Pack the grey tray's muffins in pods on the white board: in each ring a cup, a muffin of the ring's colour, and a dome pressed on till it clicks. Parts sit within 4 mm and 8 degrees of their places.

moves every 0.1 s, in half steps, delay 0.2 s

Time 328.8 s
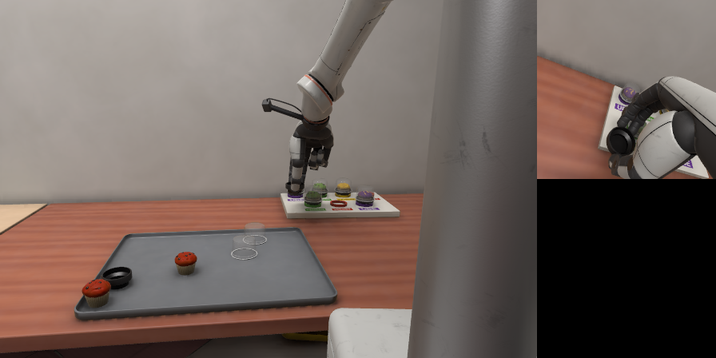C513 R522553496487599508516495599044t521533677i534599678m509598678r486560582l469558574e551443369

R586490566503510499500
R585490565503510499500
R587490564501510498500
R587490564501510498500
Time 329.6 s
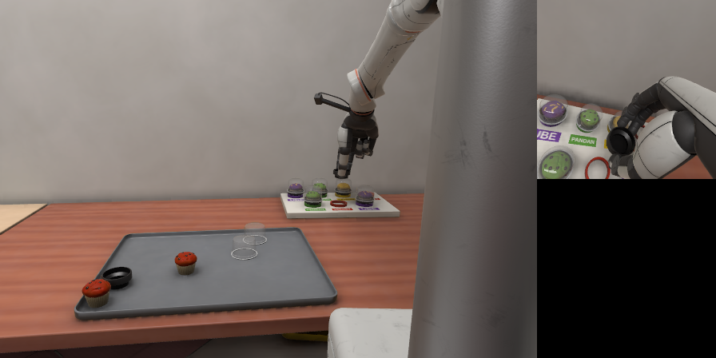C513 R560550525488599509529495595044t521533677i534599678m509598678r486560582l469558574e563460387

R581510560503510499500
R567526552503508499500
R548554536504506498500
R527568521
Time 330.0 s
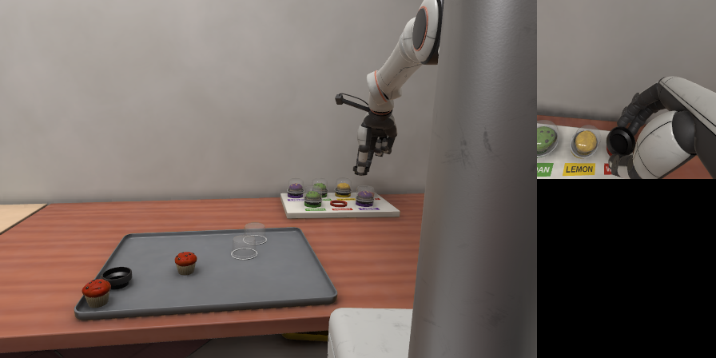C513 R577553539488599509535495593044t521533677i534599678m509598678r486560582l469558574e569477397

R509556508
R501532503
R498512499
hold
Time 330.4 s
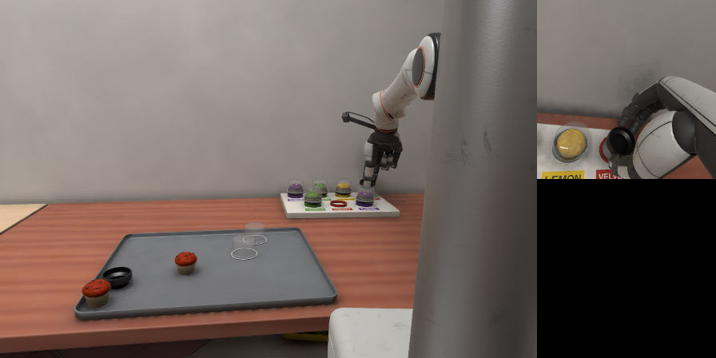C513 R581564542489599511537494593044t521533677i534599678m509598678r486560582l469558574e571486401

hold
R499498497
R499504497
R499514497
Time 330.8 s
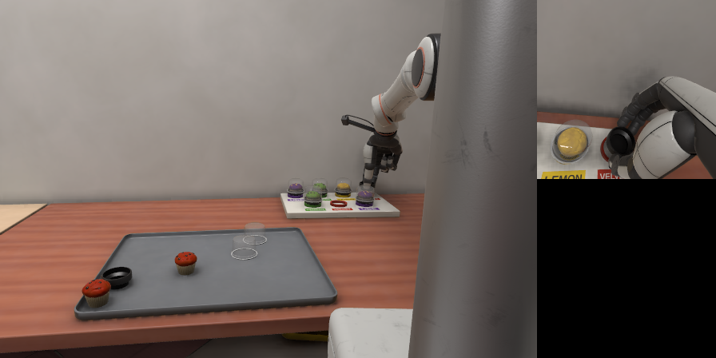C513 R581565542489599511537494593044t521533677i534599678m509598678r486560582l469558574e571486400

R498522496
R498520496
R499514497
hold
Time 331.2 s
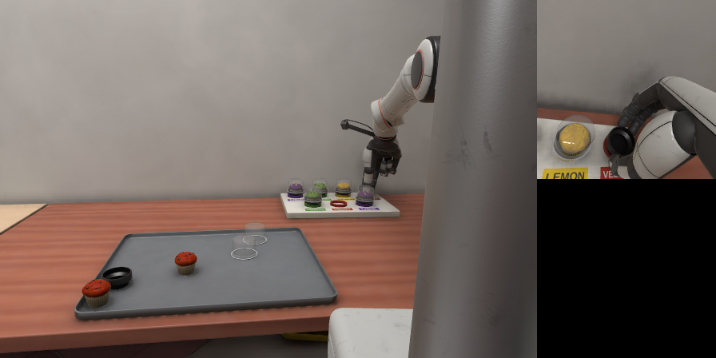C513 R580569542489599511537494593044t521533677i534599678m509598678r486560582l469558574e570487401

R501500498
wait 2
Rt501504500i499498500m500499500
Rt500501500i500499500
Rt500499500i500501500m500501500
Rt500498500i500502500m500502500
Rt500498500i500502500m500503500
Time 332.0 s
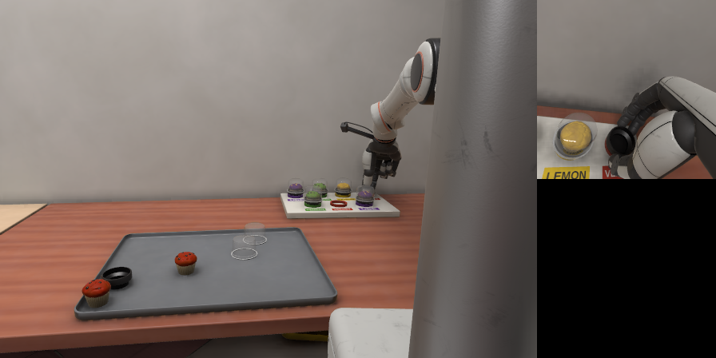C513 R581570542489599511537493593045t522533677i534600678m509598678r486560582l469558574e571488401

Rt500497500i500503500m500503500
Rm500503500
Rm500503500r500499502l500499502
Rr500500505
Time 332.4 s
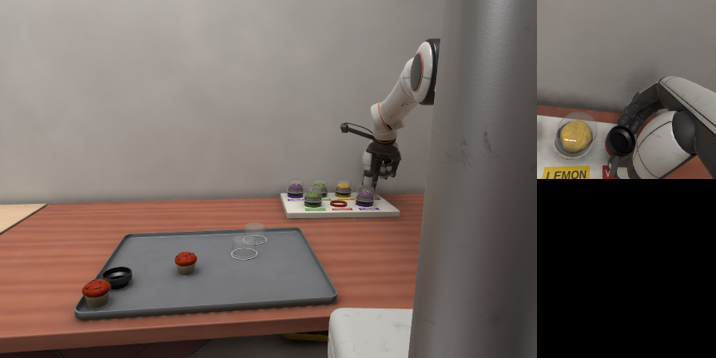C513 R581570542489599511537493593052t521529677i534603678m509602678r486560582l469558574e571488401

Rr500499505l501498507
R499492497
R499476497r500500503l500500505
R497454493r500500503l500500503
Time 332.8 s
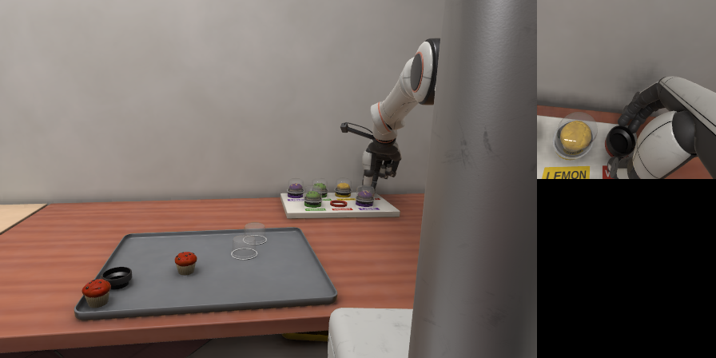C513 R581570542489599511537493593053t521529677i534604678m509604678r486559587l470556580e570487401

R487432483
R470428468500498500500r500500503l501500502
R452446448498494499500l501500502
R436470431498492499500r500499502
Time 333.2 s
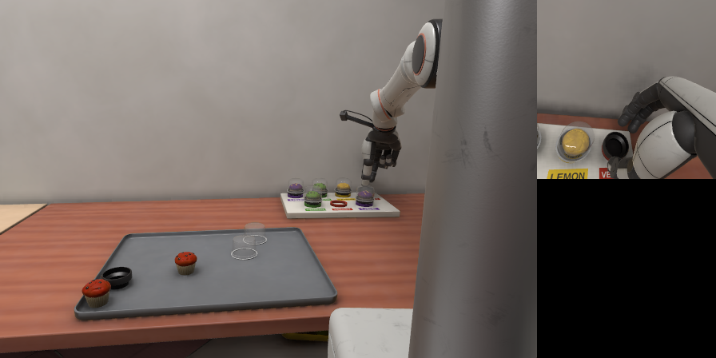C513 R577557539489599512536493593053t521529677i534604678m509604678r486559590l469556583e569476397

R428488422498492499500r500499502
R425496420497492501500
R424502417497492501500r500499502
R426502418497492501500
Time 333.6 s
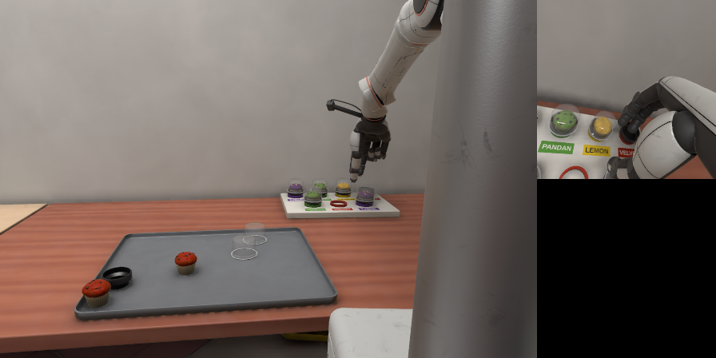C513 R562554523489599511531493595053t522529677i534604678m509604678r486558593l470556585e563457385

R423504419496492500500
R423504419496492500500
R423504419497494501500
R423502419498492499500
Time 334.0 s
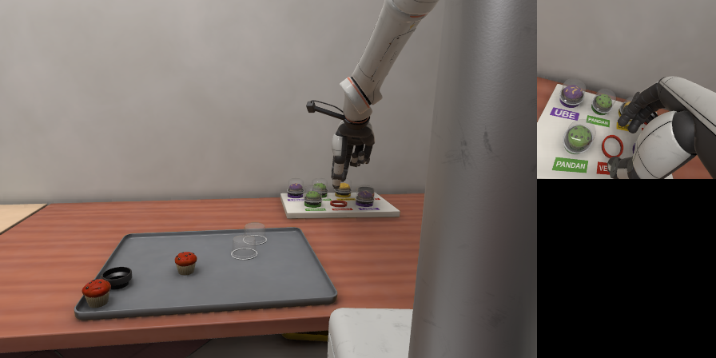C513 R545554505489599510525493596053t522529677i534604678m509604678r486557594l470556585e557446374

R423504419498492499500
R423504419497492501500
R424506417496492500500
R425504420497492501500
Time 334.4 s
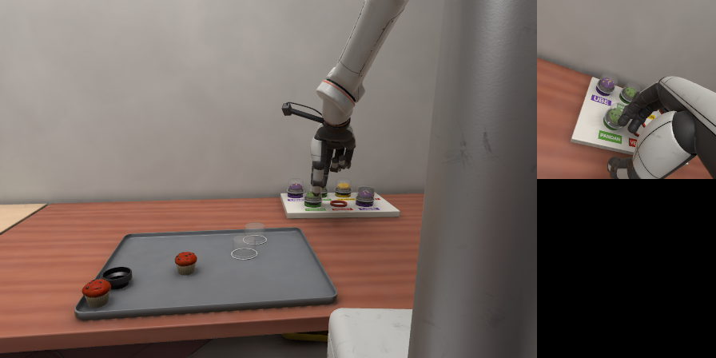C513 R528555487489599510520493598053t522529677i534604678m509604678r486557594l470556585e552438363

R423504419497492501500
R423504419497492501500
R423506419498492499500
R424506417498492499500
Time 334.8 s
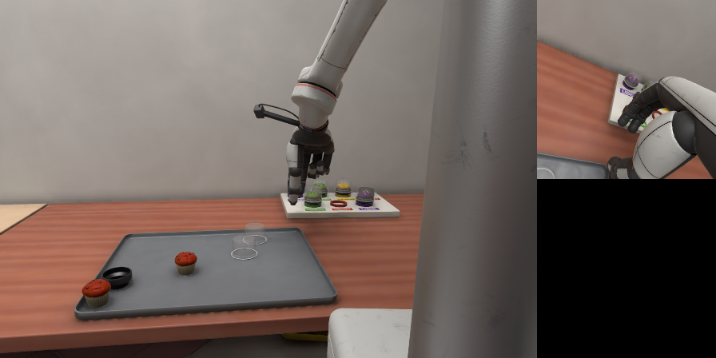C513 R509556467489599508513493599053t522529677i534604678m509604678r486557594l470556585e549434353

R426506418497492501500
R423504419497492501500
R425504420497492501500
R425504420497492501500
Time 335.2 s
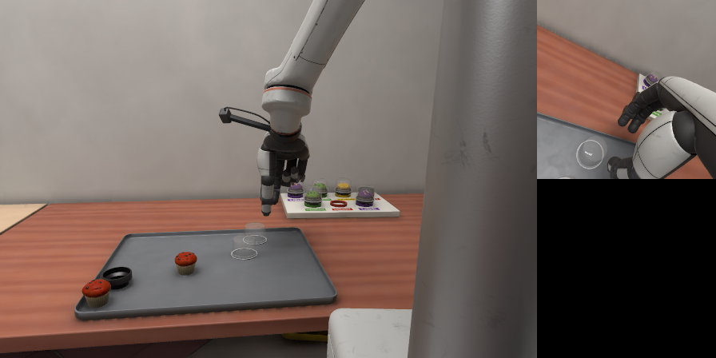C513 R494557452490599508509493599053t522529677i534604678m509604678r486557594l470556585e545431345

R423506419498492499500
R422504420498490499500
R424504421497490501500
R426508421497492501500
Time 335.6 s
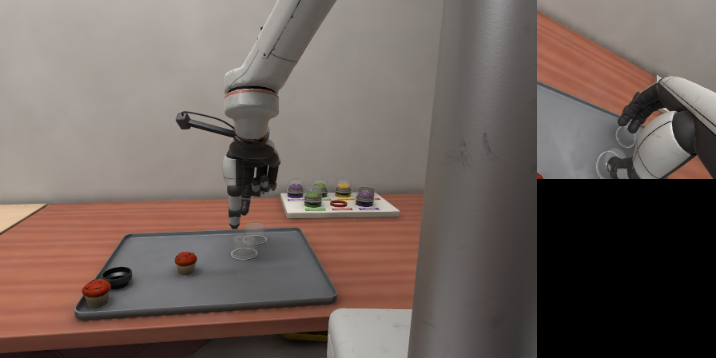C513 R477558434490599507503493600053t522529677i534604678m509604678r486557594l470556585e542430339

R429514424497492501500
R435518433497492501500
R457522455
R478522475
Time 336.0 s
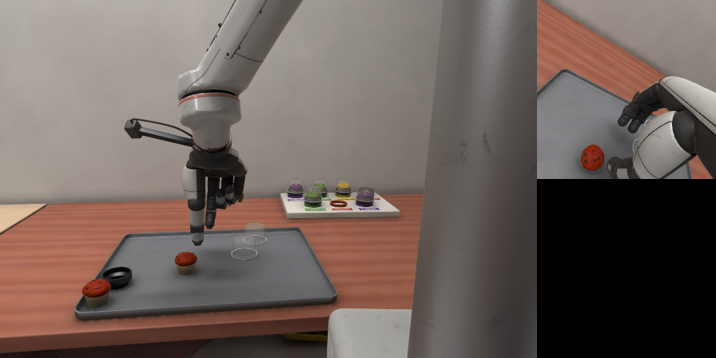C513 R460561416490599506497494600053t522529677i534604678m509604678r486557594l470556585e537431335

R493514491499498502500
R498502499
hold
hold
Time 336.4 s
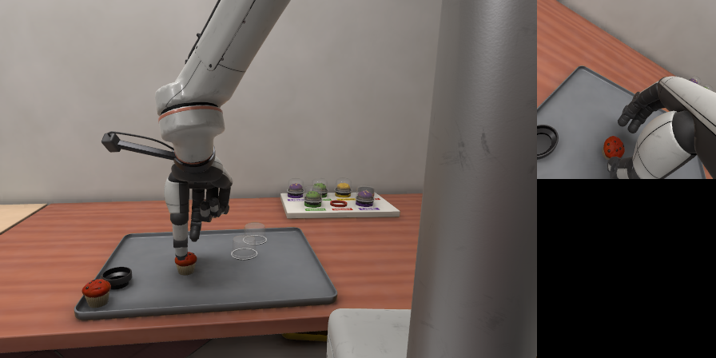C513 R459564415490599506496494600053t522529677i534604678m509604678r486557594l470556585e534432336

R501508498t500504500i499497500m500497500
R503520499i499498500m500498500r500500499l500500499
R503530499t500507499i499497500m500497499r500500496l500500496
R503532499t500501500i500499500m500499500r499500500l500499500
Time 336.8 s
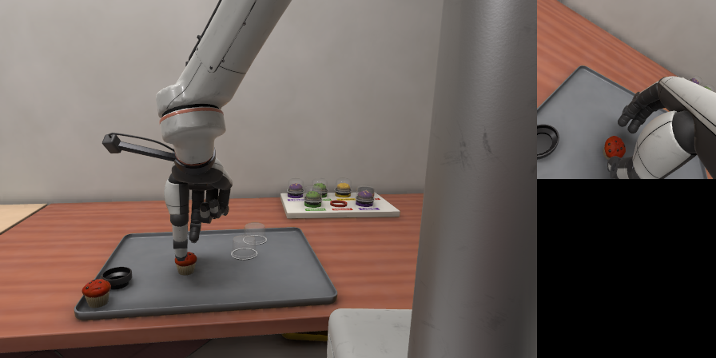C513 R459566415490599505496494600049t522532677i533602678m509602678r486557594l470556585e533432337

R503526499t500503500i500498500m500498500r500500499l501500500
R503518499t500499500r500500502l500500502
R501508498t500502500i500498500
Rt500499500i501500500l500500501
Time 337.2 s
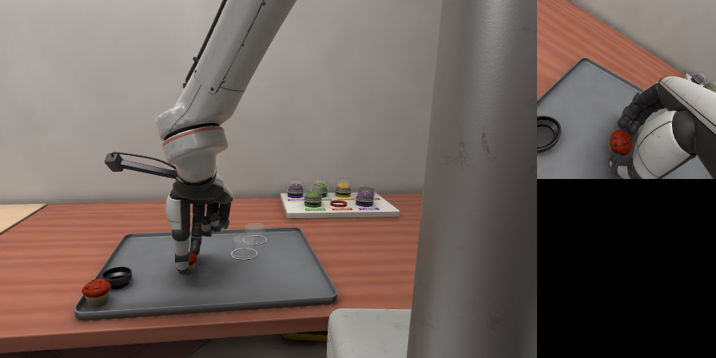C513 R459572415490599505496494600044t522535677i533600678m509600678r486557593l470556584e529434339

hold
Ri500501500
Rt500502500i500497500m500498500
Rt500505500i500495500m500495500
Ri500495500
Rt499504500i500495500m500495500
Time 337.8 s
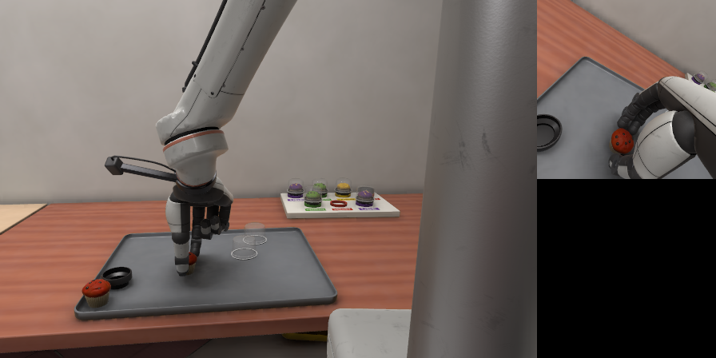C513 R459572415490599505496494600040t522536677i534597678m509598678r486557593l470556585e529434339

Rt500501500i500499500m500499500
Rt500504499i499498499m500499499r500500498l500500498
R503496499t501505499r500500496l501500496
R503482499t501506498i499497499m500497499r500500496
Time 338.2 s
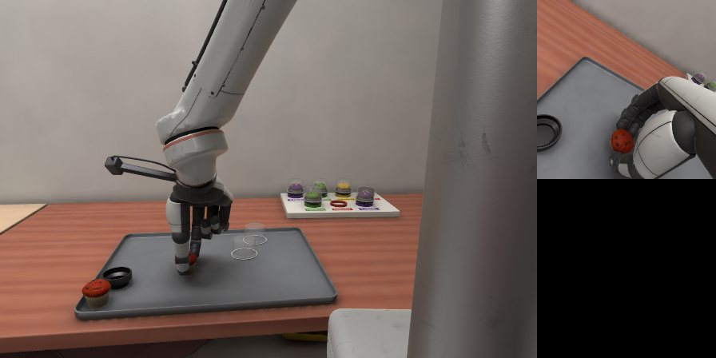C513 R459572415490599505496494600037t521537677i534595678m509595678r486557593l470556585e529434339

R503464502t501505499r500500496l501501496
R515442514500502500500t500505499r500500496l500501496
R531430530r500501496
R551440551500504500500i500497500l500501497
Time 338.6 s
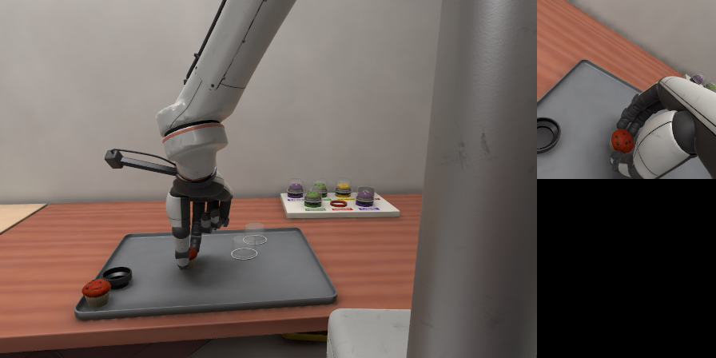C513 R460565416490599506496494600035t522539676i533595678m509595678r486557588l470556579e534432337

R568462569498508499500r499502498
R576480576498508499500
R579488578500508500500
R579492578502508501500
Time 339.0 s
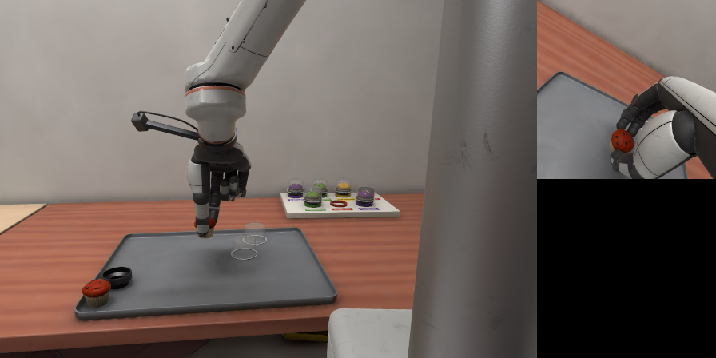C513 R471556428490599505500495600034t521539676i534594678m509594677r486558585l469557576e542429337

R579494578503508499500
R579494578503508499500
R578494580503508499500
R578494580501510498500
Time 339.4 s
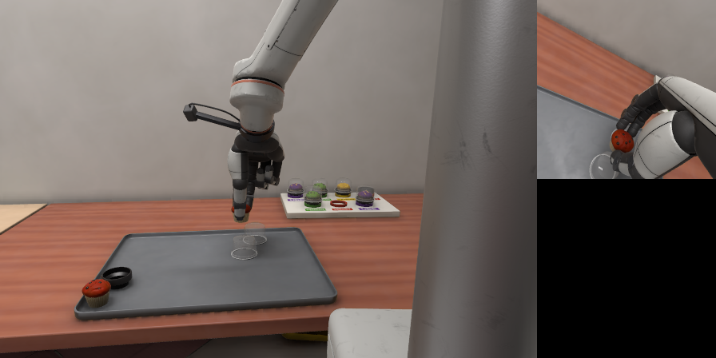C513 R488555445490599505505495600033t521540676i534594678m509594677r486559585l469558576e545430342

R579494578501510498500
R579492578503508499500
R577492577503508499500
R577492577503508499500
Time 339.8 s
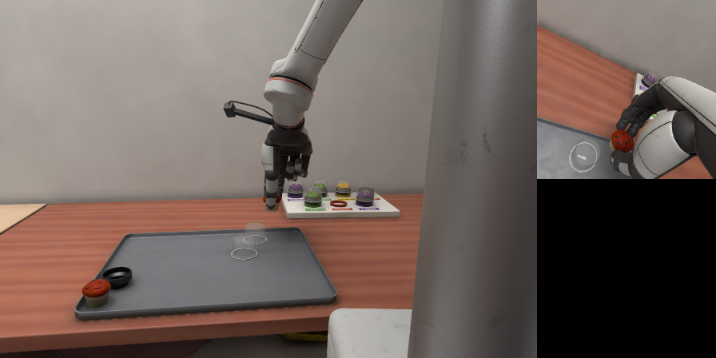C513 R505554463491599506512495599032t521540676i534594678m509594677r486559585l469558576e548433350

R578494580503508499500
R580492581503510499500
R578492580503510499500
R577492577503508499500
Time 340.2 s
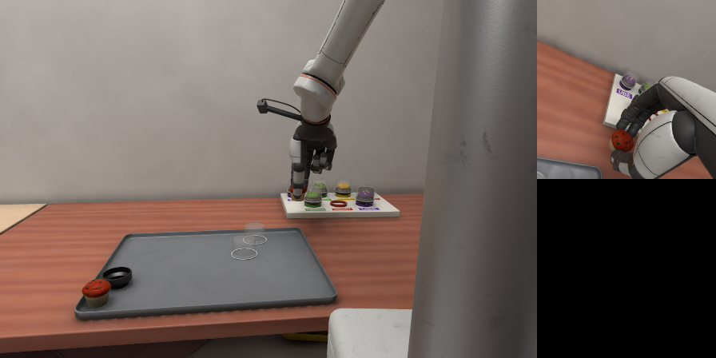C513 R522553481491599507517495598032t521540676i534594678m509594677r486559585l469558576e551437360

R577494577503508499500
R578492580503508499500
R578492580501508498500
R580494581501508498500t501503500r500501499
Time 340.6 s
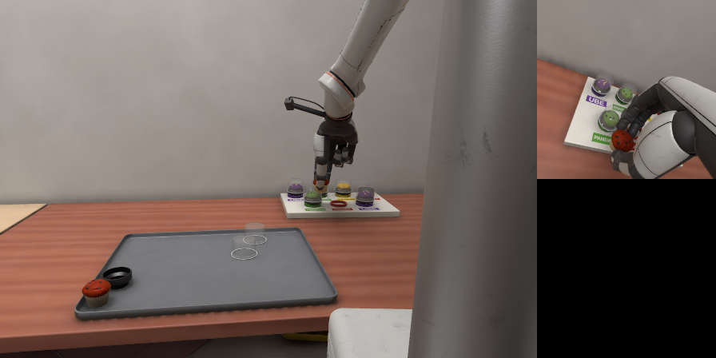C513 R541552501491599507524495597032t521540676i534594678m509594677r486559585l469558576e556444371

R578496580503508499500i500497499
R579494578503510499500
R577494577503510499500m500498500
R576498579503508499500t501504499
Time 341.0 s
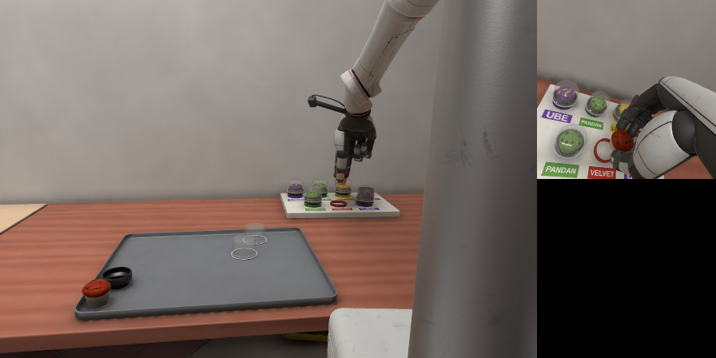C513 R556551516492599507528496596031t522540676i534593678m509593677r486559584l469558576e561455383

R575504578503508499500
R565516567503508499500
R554526558504506500500
R540532543504504500500
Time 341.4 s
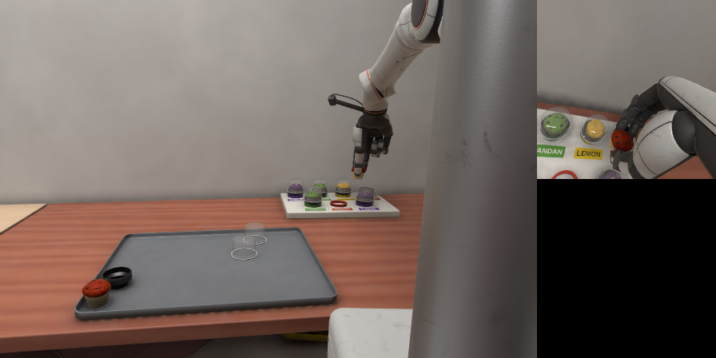C513 R573551533492599507534496594031t522541676i534593678m509593678r486559584l469558576e567473395

R522534525504504498500
R505526510
R499512502
R498500499
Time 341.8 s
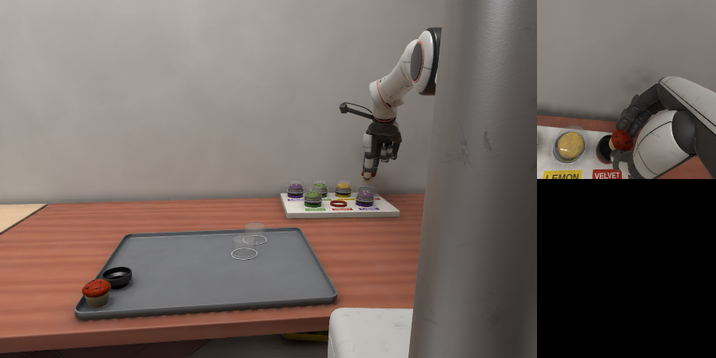C513 R581558541492599508537495593030t522541676i534593678m509593678r486559584l469558576e570486401

hold
hold
hold
hold
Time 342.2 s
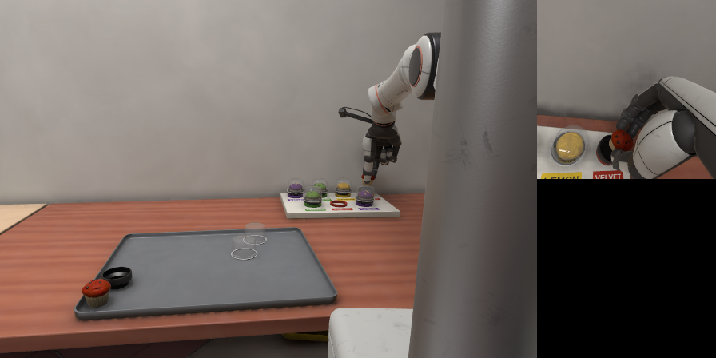C513 R581559542493599509537494593030t522541676i534593678m509593678r486559584l469558576e569486400

R498498496
hold
hold
hold
R500506496
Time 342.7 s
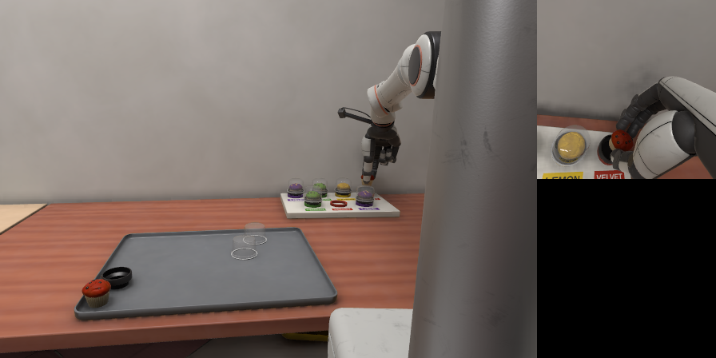C513 R580559542493599509537494593030t522541676i534593678m509593678r486559584l469558576e569485400

R500516496
R500522496
R501522498
R501516498
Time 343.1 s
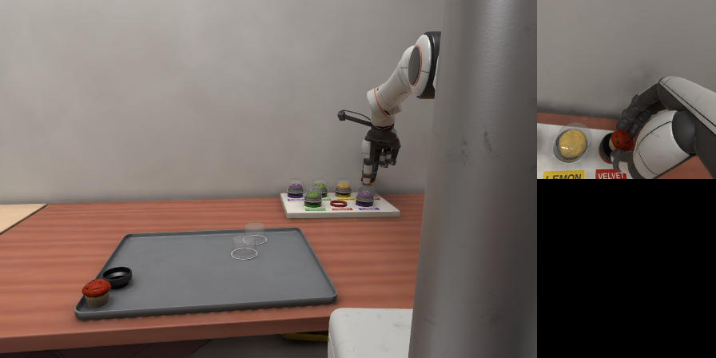C513 R580563541493599509537494593030t522541676i534593678m509593678r486559584l469558576e569485400

R501512498
hold
hold
hold
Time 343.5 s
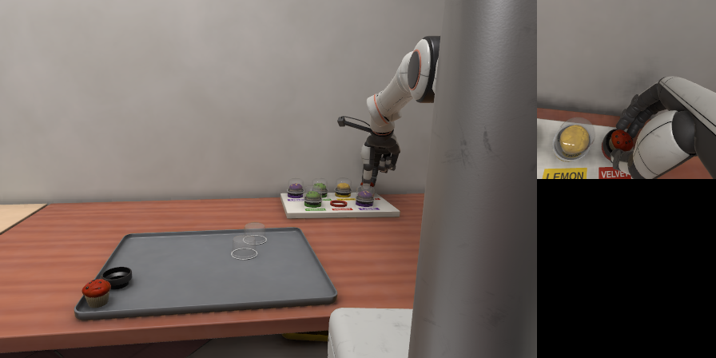C513 R580566541493599509537494593030t522541676i534593678m509592677r486559584l469558576e569487401

Rt500501500i500499500
Rt500499500i500499500m500499500
Ri500501500m500501500
Rt500498500i500502500m500502500
R500500496t500498500i500503500m500503500
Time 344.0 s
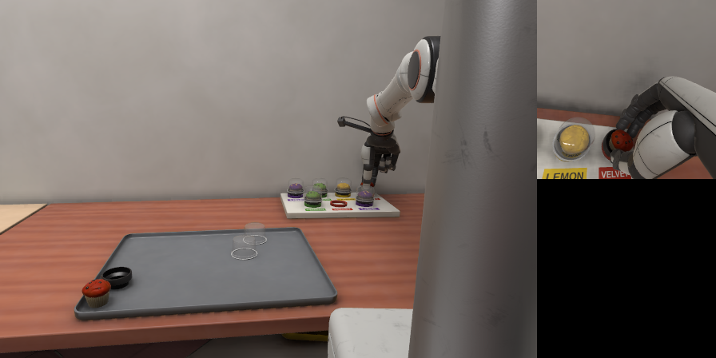C513 R580566541493599509537494593031t522540676i534593678m509592677r486559584l469558576e569487401

Rt500497500i500503500m500504500
Rt500491500i500509500m500511500r500499503l500499502
Rr500498506l501497504
Rt500493500m500506500r500498507l501497504
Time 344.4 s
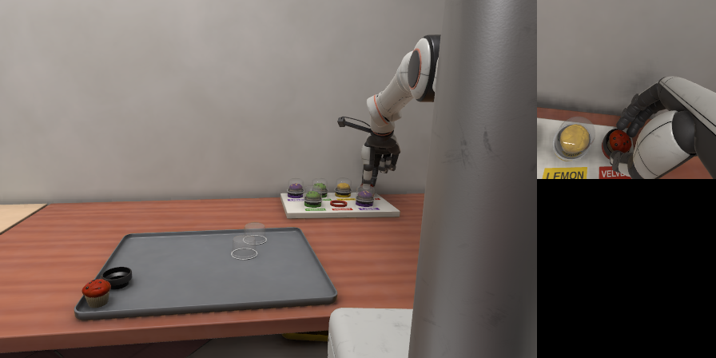C513 R580566541493599509537494593037t522537676i534596678m509596677r486559584l469558576e569486401

Rr500499506l501498504
Rr500500503
Rr500500503l501500502
R501488498l501501502
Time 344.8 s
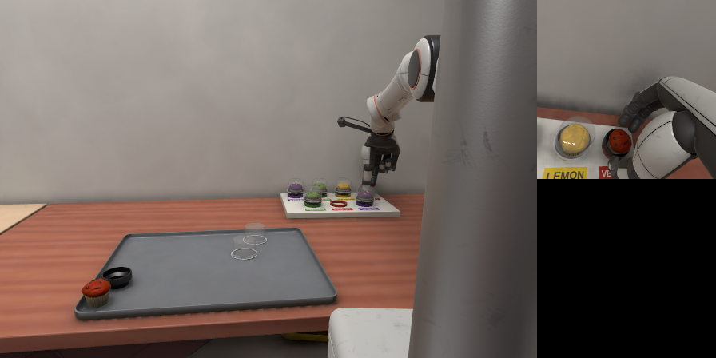C513 R580566541493599509537494593053t521529676i534604678m509604677r486557592l470554582e569486401

R501474498
R493452491500498500500
R482434480500494500500l500501501
R463432464500488500500
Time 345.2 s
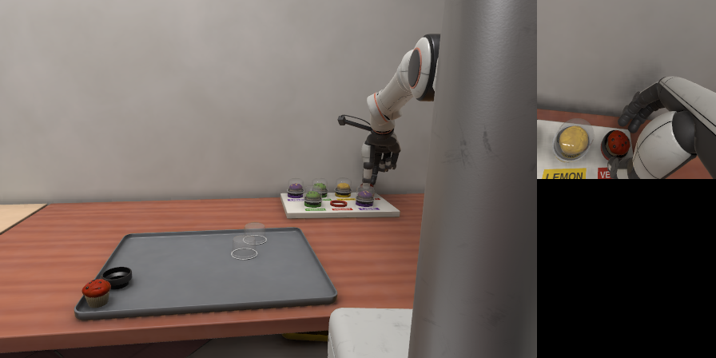C513 R580563541493599509537494593053t521529676i534604678m509604677r486557594l470555584e569484400

R445454444499482502500
R432478431499478502500
R424492424499476502500
R423498423499474502500
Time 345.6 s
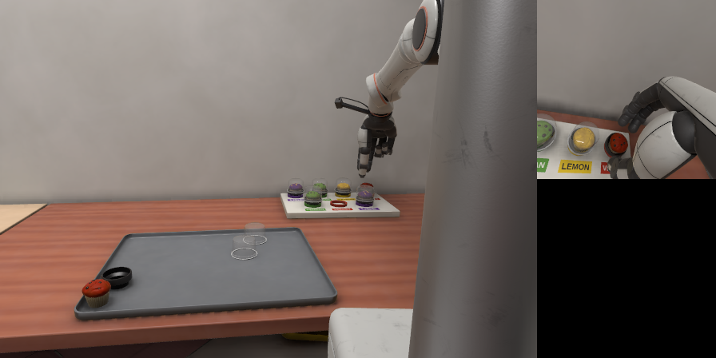C513 R571551532492599509527494596053t521529676i534604678m509604677r486557594l470556584e566465391

R421502422498474503500
R422504425498476503500
R423506423498476503500
R423504423498474503500
